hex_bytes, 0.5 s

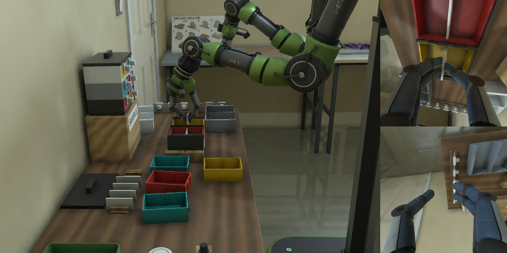R 121 327 1666, -25 97 1, -7 -1 -100, 36, tips 0 -27 145, 12 26 147, -12 26 147. L -22 442 1280, 14 98 11, -99 13 6, 0, tips 0 7 144, 12 -7 146, -12 -7 146. Base. Camera 542, -1 35 94, 100 3 0

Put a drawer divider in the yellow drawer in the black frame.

800800800800800800B7C800800800800800800800800800819825917800800800FFF800800800800800800800800800800800800
